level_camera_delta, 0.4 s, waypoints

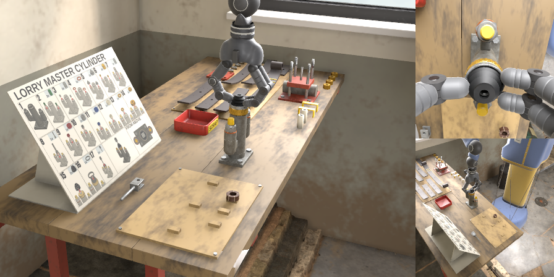R 91 474 1269, 0 100 1, 92 0 -39, 32, tips 0 -28 156, 15 26 158, -15 26 158. Base. Camera 629, 1 41 91, 100 -2 0

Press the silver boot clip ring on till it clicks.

R500492501500501500501t500499502i500501502m500501502 B500500500
